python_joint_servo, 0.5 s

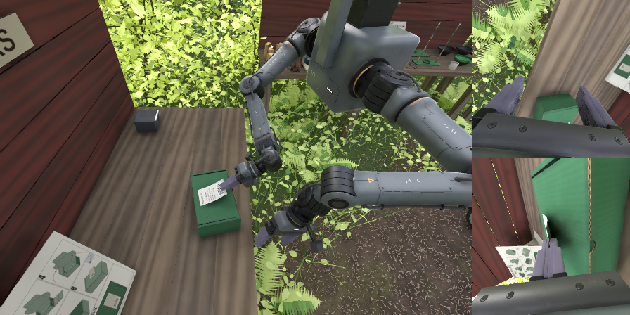R joints 57 -9 -104 75 8 -84 5, 514 187 126, 87 1 -50, -50 -1 -87, 0. L joints 96 93 -109 121 -55 -18 23, 422 460 183, 43 1 -90, 90 1 43, 88. Torso joints 449. Base. Camera 612 731 855, -18 -68 -72, -97 23 2
right.servo_j([1.000, -0.155, -1.814, 1.312, 0.142, -1.463, 0.091])
right.gripper.move(0.000)
left.servo_j([1.670, 1.623, -1.906, 2.112, -0.964, -0.322, 0.402])
left.gripper.move(0.088)
torso.move(0.449)
base.move(0.000, 0.000, 0.000)

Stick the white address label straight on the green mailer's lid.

right.servo_j([0.977, -0.174, -1.858, 1.260, 0.157, -1.435, 0.119])
right.gripper.move(0.007)
